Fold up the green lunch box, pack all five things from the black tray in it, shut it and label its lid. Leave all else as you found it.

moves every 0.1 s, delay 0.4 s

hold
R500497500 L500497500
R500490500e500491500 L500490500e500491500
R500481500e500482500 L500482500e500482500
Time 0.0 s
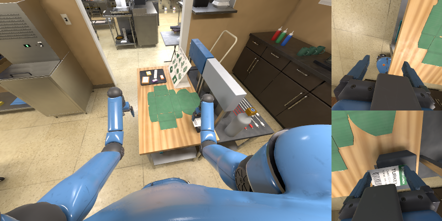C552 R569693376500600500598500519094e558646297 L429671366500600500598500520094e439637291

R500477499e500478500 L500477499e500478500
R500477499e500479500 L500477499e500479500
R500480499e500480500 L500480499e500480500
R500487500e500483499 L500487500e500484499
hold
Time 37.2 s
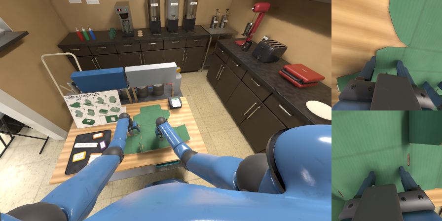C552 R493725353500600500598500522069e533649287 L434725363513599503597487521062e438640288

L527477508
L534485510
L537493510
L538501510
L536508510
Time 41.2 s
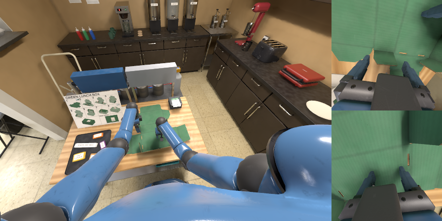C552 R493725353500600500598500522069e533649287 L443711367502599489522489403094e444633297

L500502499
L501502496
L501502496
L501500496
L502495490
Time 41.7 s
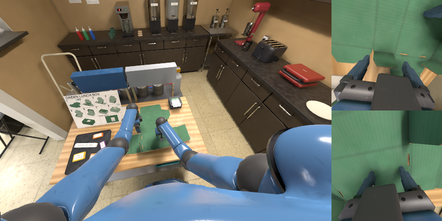C552 R493725353500600500598500522069e533649287 L443712367502599490522490403094e444633297

L503491484
L504490479498500499500
L505491476496500499500
L506494475494500499500
L506496475492500498500
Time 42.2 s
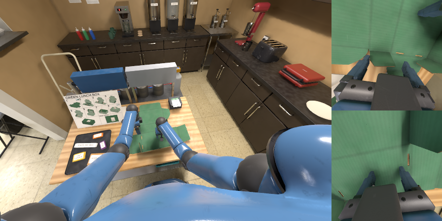C552 R493725353500600500598500522069e533649286 L444710362502600491522491403094e445638291

L505499474491500498500
L505503473491501498500
L506507473492501498500
L506512475493500499500
L505516477
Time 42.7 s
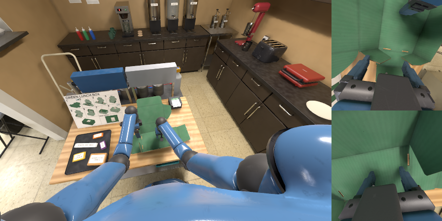C552 R493725353500600500598500522069e533649287 L447703351503599486522486403094e445645281

L504518481497500499492
L502518488501500500500
L500516496504500501492
L499513501503500501500
L499513502500500500492
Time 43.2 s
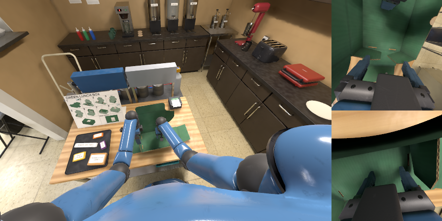C552 R493725354500600501598500522069e533649287 L449704339504598481522481404093e446649272

L499514503500500500500
L499514502500500500492
L499515504501500500500
L499515502501500500492
L499516503505500501500
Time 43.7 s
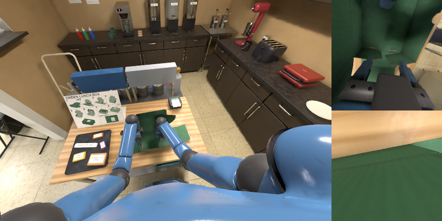C552 R493725353500600501598500522069e533649287 L450706338503599488522487403076e446652266

R501512498499500500492 L499516502506501502492
R501500498 L502516501503501501500
R502485498 L506514499500500500493
R501465502 L509514499
R504454502499500500492 L511514499
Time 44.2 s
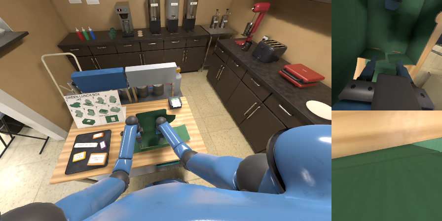C552 R493725353500600501598500522069e533649287 L449708340501600497522497403053e446652264

R509455503 L509514499
R517461505500500500494
R531478507
R544494508
R549501509
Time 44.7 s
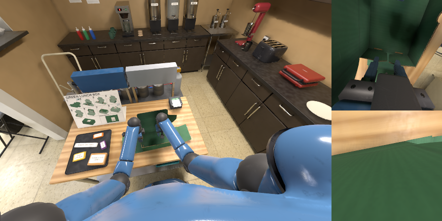C552 R495709352500600500597500522054e536651284 L452708341499600501523501403045e448653261

R550502509
R550502509
R550504509
R549507510
R548510511
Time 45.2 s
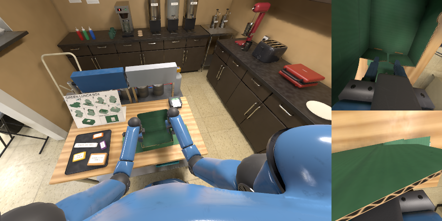C552 R515701355499600501597501522048e542653281 L452708341499600501523501403044e448653261

R547514512
R546517512
R543522512
R536526510
R523527507
